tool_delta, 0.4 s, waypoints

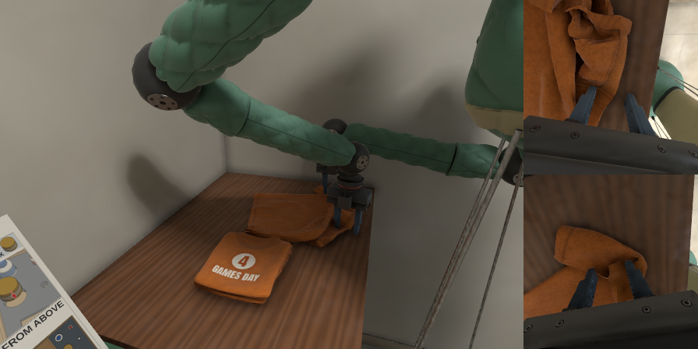R 232 469 980, 3 100 -2, 93 -3 -38, 44. L 227 484 774, 0 100 0, 82 0 -57, 45. Base. Camera 501, -1 38 93, 100 4 0

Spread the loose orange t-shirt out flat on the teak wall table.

R500500504 L500500503 B500500500
